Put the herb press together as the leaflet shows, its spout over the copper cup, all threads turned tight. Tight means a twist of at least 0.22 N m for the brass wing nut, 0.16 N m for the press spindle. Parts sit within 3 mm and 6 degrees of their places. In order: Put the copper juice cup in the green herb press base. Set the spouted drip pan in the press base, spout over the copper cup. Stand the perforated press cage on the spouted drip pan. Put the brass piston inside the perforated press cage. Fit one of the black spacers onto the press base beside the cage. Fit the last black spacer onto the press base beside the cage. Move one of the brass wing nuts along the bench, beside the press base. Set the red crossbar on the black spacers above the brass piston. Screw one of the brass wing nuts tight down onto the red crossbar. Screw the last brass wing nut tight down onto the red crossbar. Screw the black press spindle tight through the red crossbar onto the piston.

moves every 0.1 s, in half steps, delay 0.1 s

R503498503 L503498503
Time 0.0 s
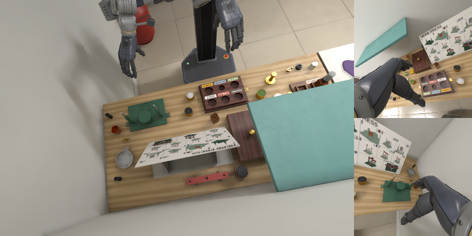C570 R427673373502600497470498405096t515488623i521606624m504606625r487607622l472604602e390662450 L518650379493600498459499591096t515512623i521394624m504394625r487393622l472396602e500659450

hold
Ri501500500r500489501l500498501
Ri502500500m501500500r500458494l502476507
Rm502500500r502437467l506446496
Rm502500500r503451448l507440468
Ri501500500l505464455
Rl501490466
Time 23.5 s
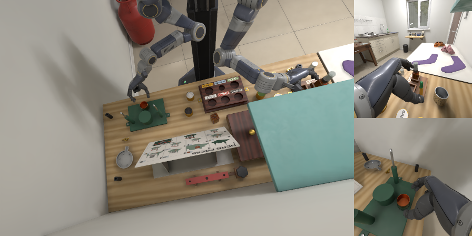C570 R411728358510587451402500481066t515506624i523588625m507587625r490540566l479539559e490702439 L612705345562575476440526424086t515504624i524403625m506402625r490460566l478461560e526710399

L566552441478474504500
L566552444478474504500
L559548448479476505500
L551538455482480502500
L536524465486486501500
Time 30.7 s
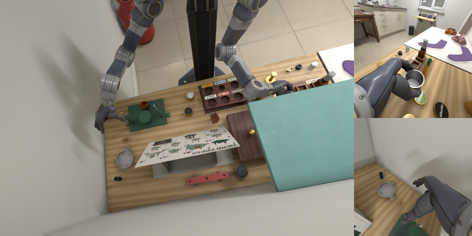C570 R388705307513595472409501458096t515488623i524606624m507606625r490540566l479539559e398694402 L602724350558572461444500417050t515485624i524421625m506419625r490457555l478458551e535716416

R494560441502496504500 L559484560500512500500t504470493
R494554449 L550484550500510500500
R493552451500496503500 L545486548500510500500e614484567
R494558447503496503500 L541488550501508501500e586474566
R494560444503496503500 L537490546501508501500e560472559
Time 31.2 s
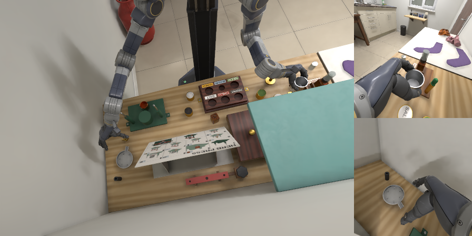C570 R387721291513596476411501455096t515488623i524606624m507606625r490540566l479539559e401691393 L615720364553572455435500424050t516485624i524421625m506419625r490457555l478458551e567714437

R494554449 L527492532500506500500
R495544461500498503500 L518494522500504500500
R496530475
R495518488 L502498504
R498508496
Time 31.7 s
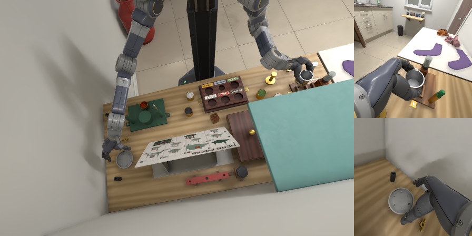C570 R386731281512597477412500453096t515488623i524606624m507606625r490540566l479539559e405687385 L619719368551572453432500426050t516485624i524421625m506419625r490457555l478458551e573710445

R500504500500498500500
R499502501
hold
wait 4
R503498503 L502500504
hold
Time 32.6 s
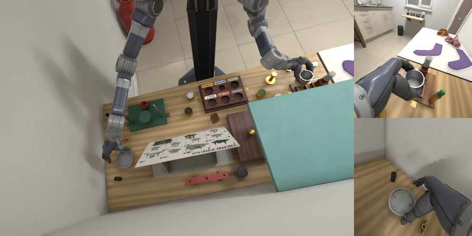C570 R386732280512597477412500452096t515488623i524606624m507606625r490540566l479539559e405687384 L619719368551572453433500426050t516485624i524421625m506419625r490457555l478458551e573710445

L501500501
hold
hold
R503506497500510500500
R505516494500520500500
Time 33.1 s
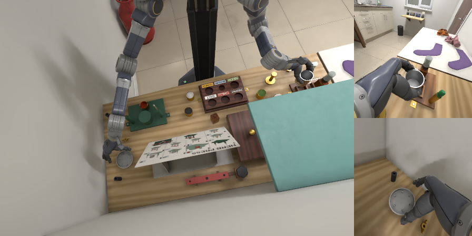C570 R386732280512597477411500453096t515488623i524606624m507606625r490540566l479539559e406687383 L620719368551572453433500426050t516485624i524421625m506419625r490457555l478458551e573710445

R508528491499520501500
R508536488499516501500
R507538490500510500500
R505534491
R504526496
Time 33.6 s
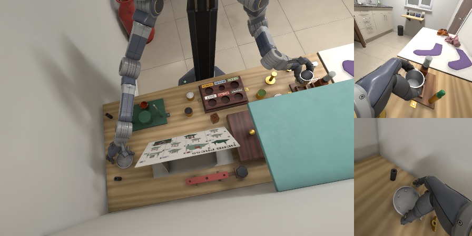C570 R388741277509597476406500467096t515488623i524606624m507606625r490540566l479539559e412685377 L620719368551572453433500426050t516485624i524421625m506419625r490457555l478458551e573710445

R501516499
R500506500
R499502501
hold
hold
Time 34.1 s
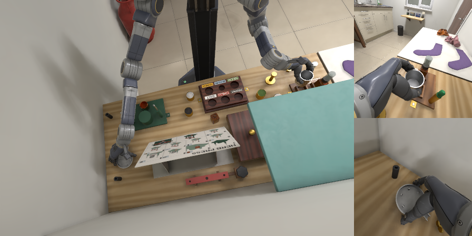C570 R388745276509597475406500467096t515488623i524606624m507606625r490540566l479539559e413685376 L620719368551572453433500426050t516485624i524421625m506419625r490457555l478458551e573710445

hold
Rt500504501i500495501m499495500
hold
Ri500494501m500495500
Ri500499500m500495500 Lt502470493m500515497
Rm500495500
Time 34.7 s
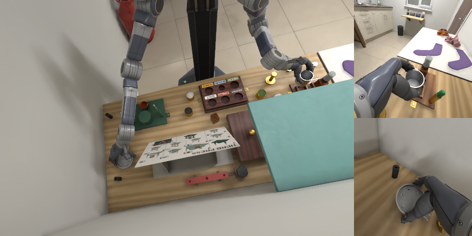C570 R388745276509597475406500467095t515490624i524601625m506600625r490540566l479539559e413685376 L620719368551572453433500426050t516485624i524421625m506419625r490457555l478458551e573710445

Rt500504501i500499500m500499500
Rt500516503i500492502m500495501r500500499l500500499
Rt500529503i499486502m500488500r500500497l500500497
Rt501537502i499482503m500482500
Ri499482502r500500497l501500497
Rt501534501r500500497
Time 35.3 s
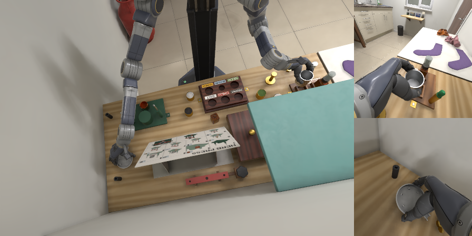C570 R388745276509597475406500467090t515494625i524600625m506599625r490540563l479539556e413685376 L620719368551572453433500426050t516485624i524421625m507419625r490457555l478458551e573710445

Rl501501498
Rr500500497l500500498
R501498501
Rr500501497l500500498
R500482503
R500456503
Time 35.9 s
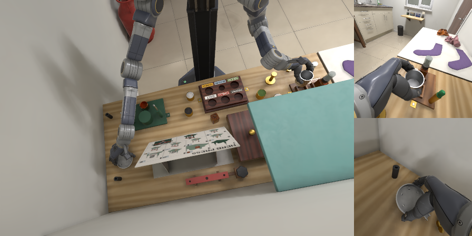C570 R388744276509597476406500467090t515495625i524600625m506599625r490541558l479540553e413685376 L620719368551572453433500426050t516485624i524421625m507419625r490457555l478458551e573710445

R502428507500498500500i498482502m500482499r500501498l500501499e475492510
R508408515500492500500e466492518
R518408534500488500500
R529420558500486500500r499502499l500501499
R535434574500488500500
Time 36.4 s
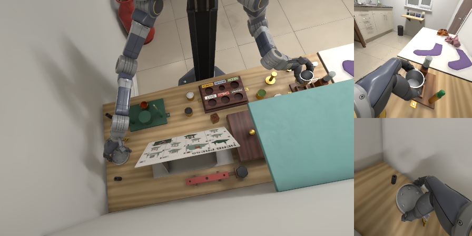C570 R391724281510597476408499461090t515495625i524599625m506599625r490542556l478541551e406685381 L620719368551572453433500426050t516485624i524421625m507419625r490457555l478458551e573710445

R539440583500488500500
R540444584501488499500e484524550
R541444583501488499500e487518545
R543444584501488499500e492518539
R543446584501488499500e495516533
